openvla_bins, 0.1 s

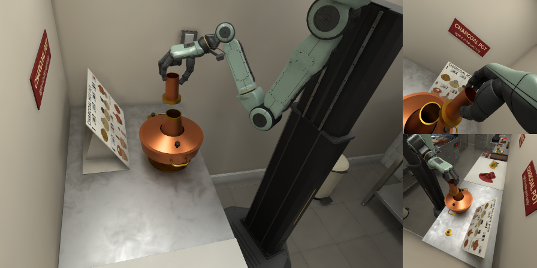R -112 -221 1113, -39 72 57, -91 -23 -34, 48, tips 20 21 149, 31 88 150, 8 89 150, -14 51 67. Camera 942, 14 -76 -63

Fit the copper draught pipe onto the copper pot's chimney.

133 134 118 128 128 127 74 128 128 128 128 128 128 128 128 128 128 128 128
